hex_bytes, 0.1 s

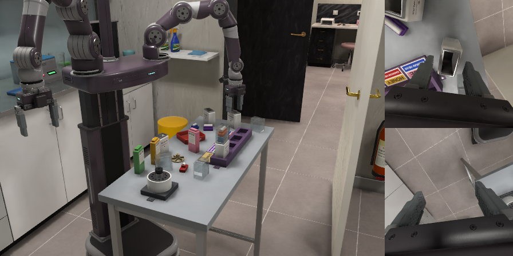R -492 433 1079, 0 100 0, 67 0 74, 94. L 207 595 1721, 0 100 0, 84 0 54, 56. Base. Camera 696, 0 38 93, 100 1 0

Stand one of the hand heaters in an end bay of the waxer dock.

8008008008008008000007FA80586F8068067FD677800800800
